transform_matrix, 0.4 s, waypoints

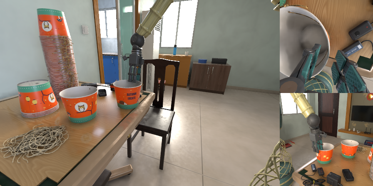R 614 -732 900, 14 14 -98, -72 -66 -20, 37. Camera 876 3 1101, -36 -87 -35, -93 37 1
matrix: 0.675 -0.724 0.143 0.614 -0.738 -0.661 0.137 -0.732 -0.005 -0.198 -0.980 0.900; gripper: 0.037

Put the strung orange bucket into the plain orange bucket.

matrix: 0.670 -0.729 0.141 0.614 -0.742 -0.655 0.142 -0.732 -0.011 -0.200 -0.980 0.900; gripper: 0.006
